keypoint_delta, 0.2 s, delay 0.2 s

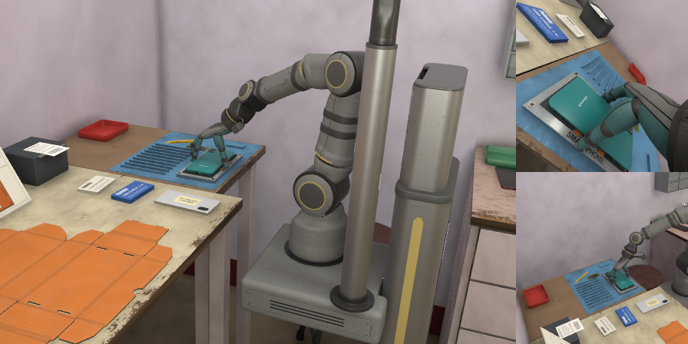R -107 559 1386, -4 100 -2, -94 -3 35, 80, tips 13 -7 104, 18 85 106, 4 87 105. Base. Camera 581, 1 39 92, 100 -3 0

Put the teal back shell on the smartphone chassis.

R501489500495500501504501498t500501500i500500500m500500500 B500500500
